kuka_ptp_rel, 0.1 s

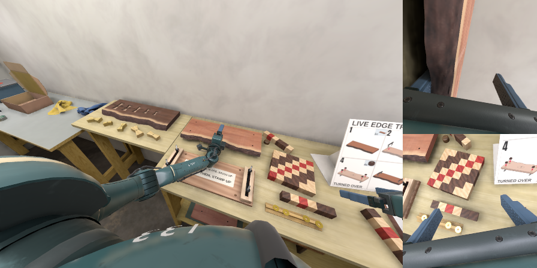R joints 5 37 16 115 -124 87 -17, 467 -355 172, 57 28 -77, 44 -90 -1, 110. L joints 36 13 -53 56 -71 -36 22, 692 147 65, 100 3 -5, 5 -2 100, 92. Torso joints 480. Base. Camera 107 32 575, 70 28 -66, 38 -93 0

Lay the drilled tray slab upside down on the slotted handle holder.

L: PTP_REL {A1 -0.02, A2 0.01, A3 -0.04, A4 -0.08, A5 -0.15, A6 -0.01, A7 0.24}
L: GRIP(52.4)
